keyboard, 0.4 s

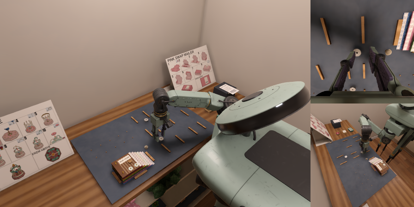R 28 801 797, -1 100 -1, -80 -1 -60, 36. Base. Camera 1685, 0 60 80, 100 -1 0

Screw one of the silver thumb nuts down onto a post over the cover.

> d9 f5 w11
